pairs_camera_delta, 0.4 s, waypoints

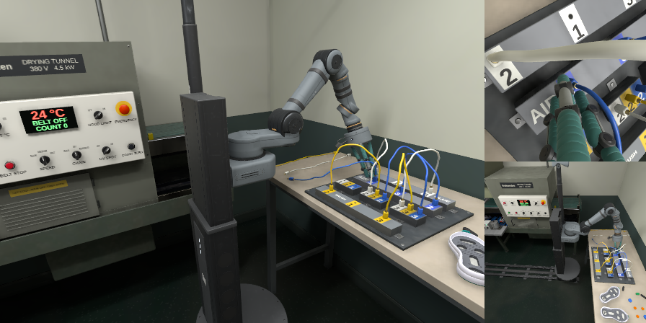R 554 52 1146, 33 94 -1, 57 -21 -80, 23. Base. Camera 1385, -5 -94 -34

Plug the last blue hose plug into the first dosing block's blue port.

position x=-44 y=-144 z=-2 rotation rx=+2.9 ry=-0.8 rz=+4.0 grip=+6 | base forward=+0 left=+0 turn_left=+0.0
